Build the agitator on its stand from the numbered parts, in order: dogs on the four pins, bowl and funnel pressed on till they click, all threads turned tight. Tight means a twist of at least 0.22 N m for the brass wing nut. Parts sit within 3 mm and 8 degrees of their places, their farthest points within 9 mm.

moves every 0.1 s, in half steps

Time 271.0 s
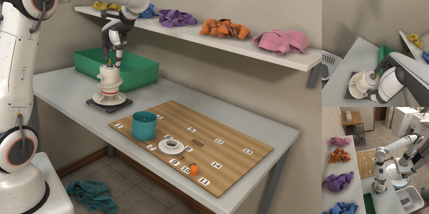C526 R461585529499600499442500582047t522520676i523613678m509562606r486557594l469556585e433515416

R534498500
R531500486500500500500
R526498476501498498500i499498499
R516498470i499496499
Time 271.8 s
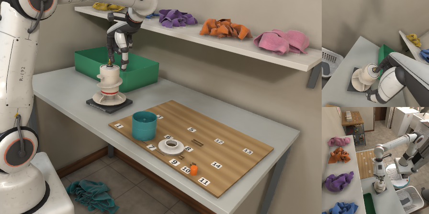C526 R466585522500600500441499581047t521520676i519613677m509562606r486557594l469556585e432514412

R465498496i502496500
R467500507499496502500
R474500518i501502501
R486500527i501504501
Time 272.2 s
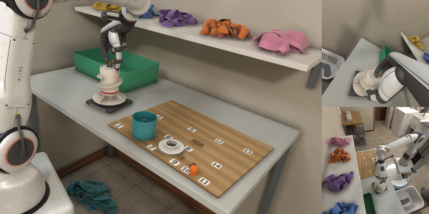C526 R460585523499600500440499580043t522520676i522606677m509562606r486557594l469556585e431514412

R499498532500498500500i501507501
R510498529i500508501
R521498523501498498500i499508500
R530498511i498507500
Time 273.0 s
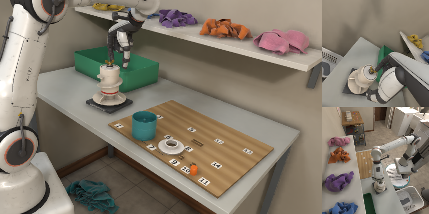C526 R468585528498600500437499578050t521520676i521620678m509562606r486557594l469556585e436517419

R504498465i500494500
R491498467498498499500i501492499
R481498471i502491499
R470500482i502492500
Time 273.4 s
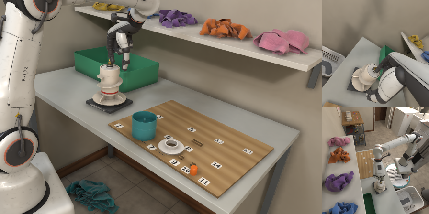C526 R467585522499600500437500578047t521520676i520613677m509562606r486557594l469556585e434515414

R465498496500496500500
R467498509
R474498518i501503500
R484500526i501505500
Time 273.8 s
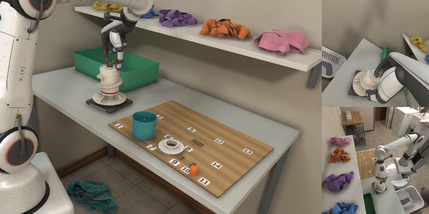C526 R461585523499600500436500577043t522520676i521605677m509562606r486557594l469556585e432515414

R497500531500498500500i501508501
R510500529i500509501
R521498523502498501500i499508501
R530498511502498501500i499507500
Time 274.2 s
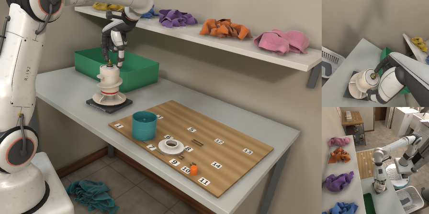C526 R462586530499600499434500576047t522520676i523613678m509562606r486557594l469556585e435517420

R536498501i498504500
R535498487i498501500
R528498476501500498500i498497500
R516498468501498498500i499495500
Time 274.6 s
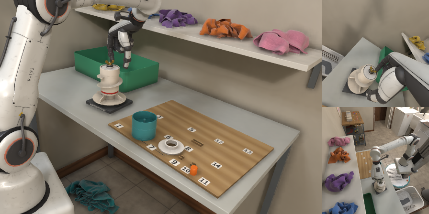C526 R468586528499600500434500575050t521520676i521620678m509562606r486557594l469556585e437518421

R504500465500498500500i500493499
R493500467i501491499
R481498471500498500500i502491500
R468498482i502493500
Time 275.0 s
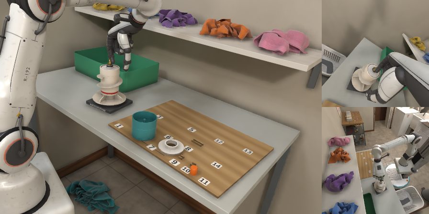C526 R467586522499600500433499574047t521520676i520613677m509562606r486557594l469556585e435516416

R466498494498496499500
R469498508
R474498518i501503501
R484500526500498500500i501505501
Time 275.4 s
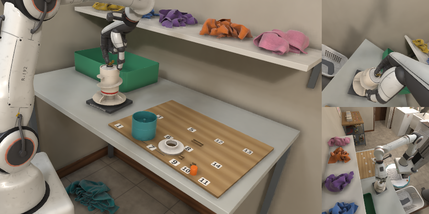C526 R461586524500600499432500573043t522520676i522605677m509562606r486557594l469556585e433515416

R496500528i501508501
R505498526501498503500i500509501
R512498519502498501500i499508500
R517498513i498506500
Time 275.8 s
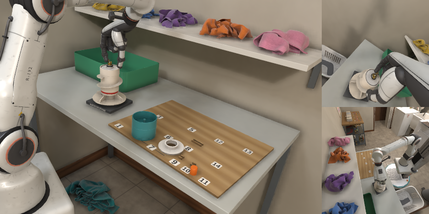C526 R461586529499600499431500572047t522520676i523613678m509562606r486557594l469556585e436518421

R514498507i498504500
R512498502
Ri498500500
R501494498i499498499
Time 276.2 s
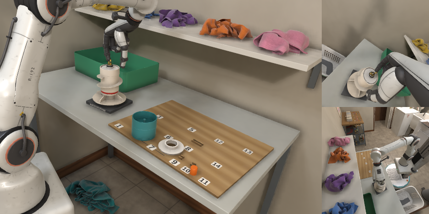C526 R463586531499600499431500572049t521520676i521617679m509562606r486557594l469556585e437518422

R499490497i499497499
Ri499496499
hold
Ri500496500
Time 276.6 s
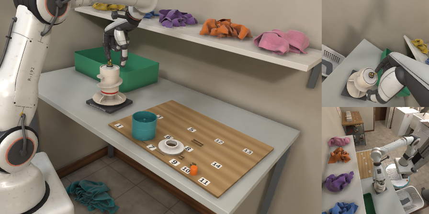C526 R463585531499600500431500572048t521520676i520616677m509562606r486557594l469556585e437518422

hold
Rt500501499i501496500
R500492496t501505493i501499501
R500488496t501510484i501499500
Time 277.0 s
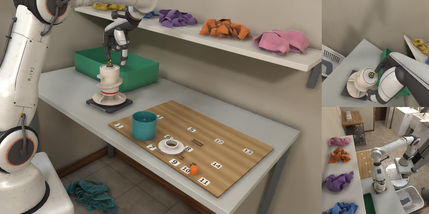C526 R463585531499600500431500572046t522522674i521615678m509562606r486557594l469556585e437518422

R499486497t500508484
R496490500t499502492
R490494503t501505493i500501500
R490500503t502510495
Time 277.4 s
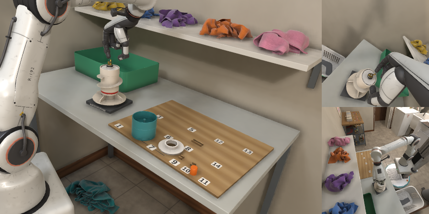C526 R463583531499600500431500572037t522531659i521615678m509562606r486557594l469556585e437518422

R490502503t502511495
R490504503
R492504504t500502499
R493504502t500499500
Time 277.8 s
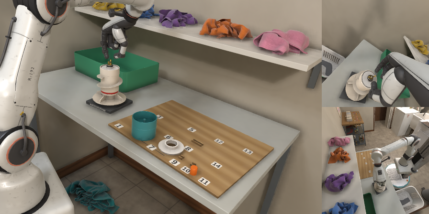C526 R461584533499600499431500572026t524541654i521615678m509562606r486557594l469556585e436518423

R491502501
R490502503
R490504505t498492506i500495500m500500499l501500499
R490504503t498500504i501481498m500500496r500501497l501500497
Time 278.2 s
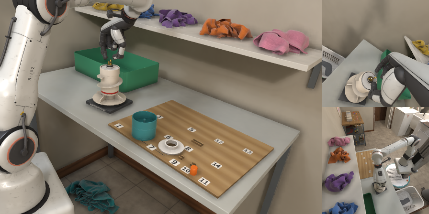C526 R459585534499600499431500572029t524538656i521614678m509562605r486557594l470556585e436518423

R493502502t500495499i500496495m499500500r500500501l501500500
R495502502t501503496i500497485r500500501l500500501
R496502500t501503497i501498481m500500502
Rt501505499i502493486
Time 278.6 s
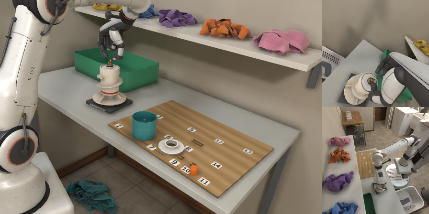C526 R457586535499600500431500572023t524538655i522602662m508562605r486557594l470556585e435519424

R499496497i502491494
Ri501491499
Rt500501500i501488500
Rt500504500i501495500
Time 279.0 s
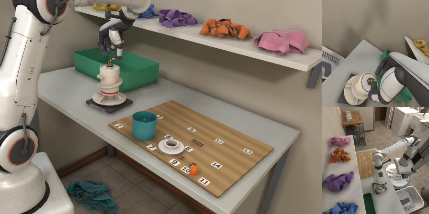C526 R457586535499600500431500572014t524541655i524591657m509562605r486557594l470556585e435519424

Rt500507500i501495500
Rt500506497i501492496m500500498r500500498l501500498
Rt500497500i500499500m500500499r500500499l501500500
Rt500500501i500500501m500500501r500500501
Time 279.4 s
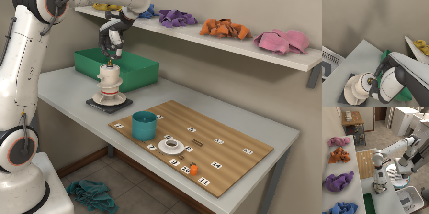C526 R457586535499600500431500572005t524547653i526584655m509562604r486557593l470556584e435519424

Rt500502500i500498500m500500501r500500501
Rt501513495i502487494m500500497r500501497l500500497
Rt500502500i500501500m500500501r499500500l500499500
Ri499505502r500500501l500500501
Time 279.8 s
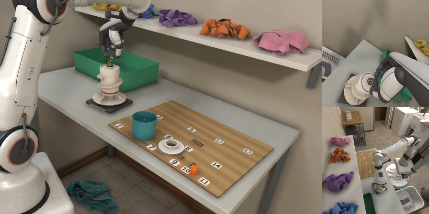C526 R457586535499600500431500572000t525553652i527578653m509562603r486557592l470555583e435519424

hold
hold
hold
R499508497500492500500
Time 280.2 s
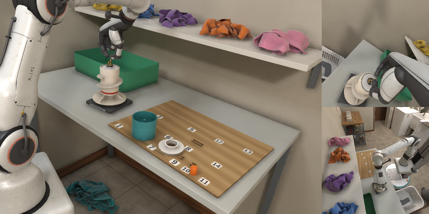C526 R457586535499600500430500572004t524548654i525585656m509562606r486557594l470556585e435519424

R499518497499486502500
R500526500
R501524498500500500500
R500512496500516500500
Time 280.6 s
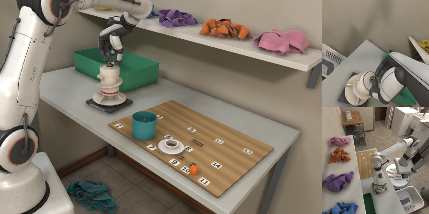C526 R457592535499600499428500569004t524548654i525585656m509562606r486557594l470556585e437520426

R500500496500530500500
R500496496502536501500
R501498496503536499500
R501498496501536498500
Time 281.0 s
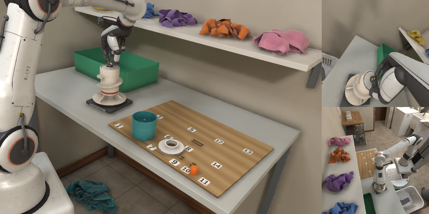C526 R457592535498600499446500584004t524548654i525585656m509562606r486557594l470556585e433516419

R500496496501538498500
R499496497501538498500
R500496496501536498500
R500498496501536498500
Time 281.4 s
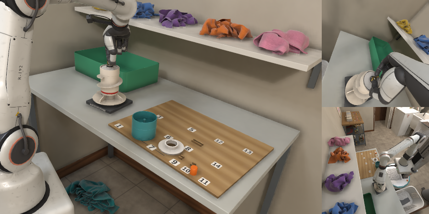C526 R457592535499600499475501597005t524548655i525586656m509562606r486557594l470556585e428514412

R500498496501536498500i500499500
R501498496501536498500
R501496496501536498500t501501500
R500498496500536500500
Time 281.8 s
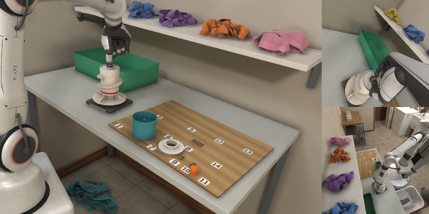C526 R458592535499600499499501600005t524548655i525585657m509562606r486557594l470556585e424512407

R500498496500536500500i500499500
R500498496501536498500
R500498496501536498500
R500498496500538500500
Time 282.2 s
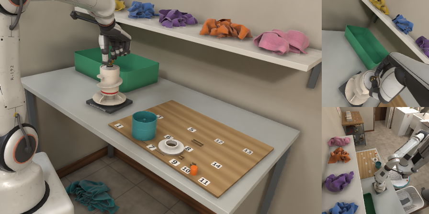C526 R457592534499600500530501595004t524548655i525586657m509562606r486557594l470556585e422512404

R501498498500538500500
R501498496500536500500
R500498496498536499500t501501500i500498500
R500498496498538499500
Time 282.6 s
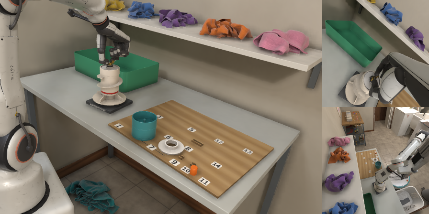C526 R457592534498600500556501583004t524548655i525586657m509562606r486557594l470556585e421511404

R500498496499538497500i500498499
R500500496498536499500
R500500496500536500500
R501498496500536500500
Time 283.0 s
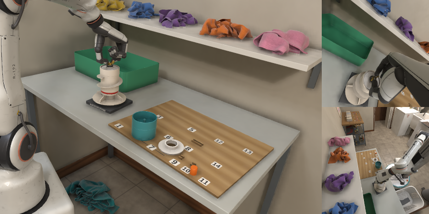C526 R457592534499600500577501564004t524548655i525586657m509562606r486557594l470556585e420512406

R500498496498536499500
R500498496498536499500i500498498
R500498496498538499500
R500500496498538499500t501501499
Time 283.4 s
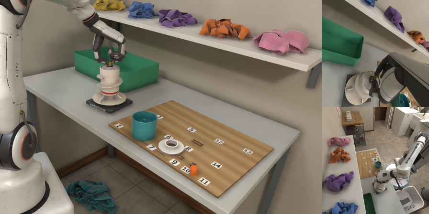C526 R457592534499600500592501540005t524548655i525586657m509562606r486557594l470556585e420513412

R500498496498536499500i499497499
R500498494497536501500
R500498494499538502500
R498498493500538500500
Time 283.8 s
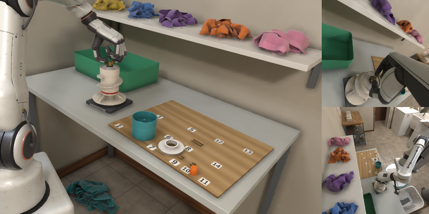C526 R457592534499600500599501513006t523547655i525585657m509562606r486557594l470556585e420515420

R498500493498534499500t502503499
R498500493497522501500
Ri500497498
Rt504504498
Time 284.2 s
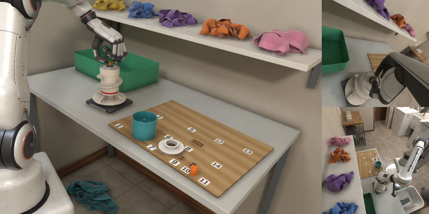C526 R457592534499600500600501501006t523546655i525585657m509562606r486557594l470556585e419517425

hold
R498498493500504500500t504505498
R498498493500514500500
R498498493500524500500t502503499m500500499
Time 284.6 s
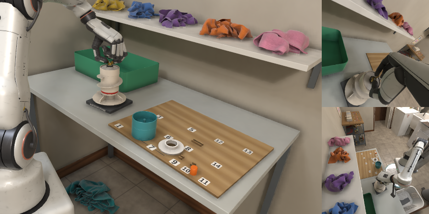C526 R457592534500600500600500494006t523546655i525585656m509562606r486557594l470556585e419518427

R498498493499530502500t502505498i501496498m500500496r500500497l500500497
R498498493499532502500t502507497i501494497m500499495r500500496l501500496
R496498492499532502500m500500495r500500496l501501496
R496498492498532499500m500500495r500500496l501501496
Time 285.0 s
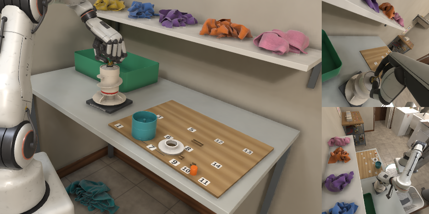C526 R457592534499600500596501472006t521546655i526585656m509562600r486557589l470556580e420521434

R496498492498532499500m500500496r500500496
R496498492499534502500t504507498i500495498m500500496r500501496l501501497
R496500492499534502500m500500496r500501496l500501497
R496500492499530502500m500500496r499501496l500501497
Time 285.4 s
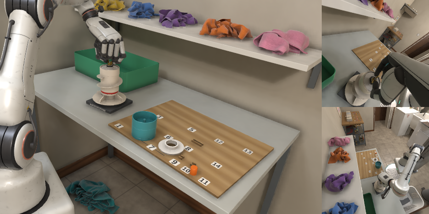C526 R457591534500600500587500450006t519546655i526585657m509562594r486558584l470558576e420526441

R496500492499520502500m500500496r499501496l500501497
Rt506507498m500501497l500501497
R495500492i500496498m500501497r500502497
Rt506506498m500502498
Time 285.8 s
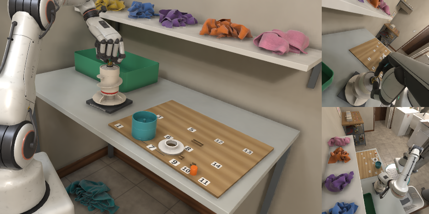C526 R457591534500600500584500446007t518545655i526585657m509563590r486559580l469559573e421528444

R495500492499500502500m500501500r500502499
R496500492499488502500i500497498
R496500492499476502500r499501501l500500501
R496498492499468502500i500496498
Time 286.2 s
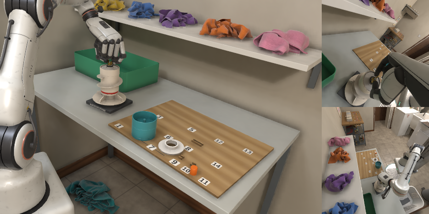C526 R457592534499600499590500457007t521546655i526584656m509564590r486561580l469559573e420526441

R496496492499466502500t504507498
R498488493502464501500i500495498m500500499r500500499l501500499
R498478495502464501500i500496498
R498464495502462501500t502503499i500497499
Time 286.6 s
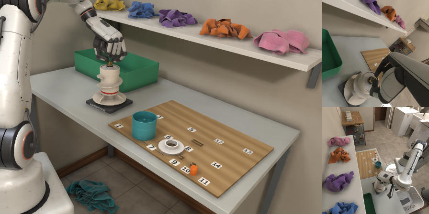C526 R457589534499600499599501483001t524551653i526583656m509564589r486561580l469559573e420521432

R499460497502462501500t501500500i500498499m500500501l501500501
R499458497502462501500t500497501i499503501m500499511r500497509l501497508
R501460498502466501500t500497501
R501474498502480501500m500499507
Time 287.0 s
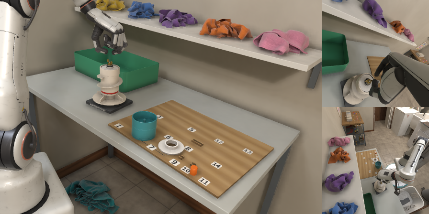C526 R457581533499600499600501509004t524549654i525585656m509562599r486558588l469556580e420516423

Rm500500503r500500503l500500502
Rm500500503r500500503l500500502
R499498497501500498500r500500503l501500502
Rm499500503r500500503l501500502
